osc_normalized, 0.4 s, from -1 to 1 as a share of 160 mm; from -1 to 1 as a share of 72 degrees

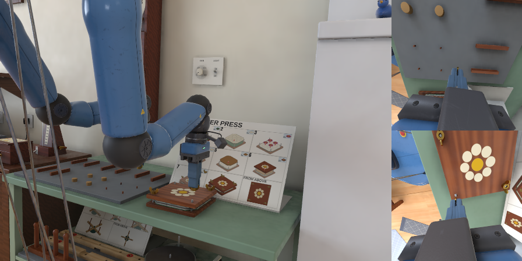R 448 -205 839, 0 0 -100, 100 3 0, 2. L 569 99 833, 0 1 -100, 99 -10 0, 2. Base. Camera -360 -642 1105, 87 47 -12, 48 -87 5

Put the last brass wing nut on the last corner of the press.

[0.000, 0.000, 0.000, 0.000, 0.000, 0.000, 1.00, 0.020, -0.547, 0.021, -0.003, -0.001, 0.056, 1.00, 0.000, 0.000, 0.000]
